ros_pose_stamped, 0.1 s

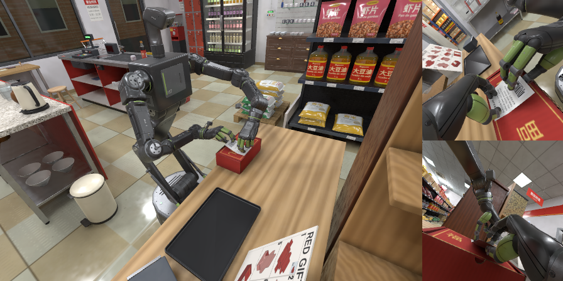R 457 -29 905, 89 5 -46, 46 -9 88, 16, tips 14 31 124, 24 62 125, 6 61 124, -10 42 57, -22 41 53. L 530 -31 890, 0 0 -100, 4 100 0, 26, tips 15 -25 124, 23 -66 125, 6 -67 125, -10 -40 66, -22 -39 60. Base. Camera 868 -758 1477, -49 67 -56, 83 56 -7
right_pose: {position: {x: 0.4572, y: -0.0287, z: 0.9047}, orientation: {x: 0.623, y: 0.585, z: 0.398, w: 0.334}}
right_gripper: {position: 0.0158}
right_thumb: {thumb_x: 0.0139, thumb_y: 0.0306, thumb_z: 0.1240}
right_index: {index_x: 0.0241, index_y: 0.0616, index_z: 0.1254}
right_middle: {middle_x: 0.0063, middle_y: 0.0613, middle_z: 0.1245}
right_ring: {ring_x: -0.0096, ring_y: 0.0417, ring_z: 0.0575}
right_little: {little_x: -0.0218, little_y: 0.0411, little_z: 0.0525}
left_pose: {position: {x: 0.5303, y: -0.0306, z: 0.8898}, orientation: {x: 0.019, y: 1.000, z: -0.002, w: 0.002}}
left_gripper: {position: 0.0264}
left_thumb: {thumb_x: 0.0154, thumb_y: -0.0254, thumb_z: 0.1242}
left_index: {index_x: 0.0231, index_y: -0.0664, index_z: 0.1246}
left_middle: {middle_x: 0.0063, middle_y: -0.0671, middle_z: 0.1249}
left_ring: {ring_x: -0.0096, ring_y: -0.0405, ring_z: 0.0657}
left_little: {little_x: -0.0216, little_y: -0.0391, little_z: 0.0596}
base: {forward: 0.0000, left: 0.0000, turn_left: 0.000}

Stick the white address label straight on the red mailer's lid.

right_pose: {position: {x: 0.4577, y: -0.0289, z: 0.9043}, orientation: {x: 0.623, y: 0.585, z: 0.397, w: 0.333}}
right_gripper: {position: 0.0273}
right_thumb: {thumb_x: 0.0159, thumb_y: 0.0216, thumb_z: 0.1240}
right_index: {index_x: 0.0235, index_y: 0.0645, index_z: 0.1255}
right_middle: {middle_x: 0.0063, middle_y: 0.0653, middle_z: 0.1255}
right_ring: {ring_x: -0.0096, ring_y: 0.0407, ring_z: 0.0605}
right_little: {little_x: -0.0208, little_y: 0.0391, little_z: 0.0575}
left_pose: {position: {x: 0.5294, y: -0.0287, z: 0.8775}, orientation: {x: 0.018, y: 1.000, z: -0.003, w: -0.001}}
left_gripper: {position: 0.0214}
left_thumb: {thumb_x: 0.0154, thumb_y: -0.0314, thumb_z: 0.1232}
left_index: {index_x: 0.0231, index_y: -0.0654, index_z: 0.1246}
left_middle: {middle_x: 0.0063, middle_y: -0.0651, middle_z: 0.1249}
left_ring: {ring_x: -0.0096, ring_y: -0.0405, ring_z: 0.0655}
left_little: {little_x: -0.0214, little_y: -0.0391, little_z: 0.0590}
base: {forward: 0.0002, left: -0.0001, turn_left: 0.000}
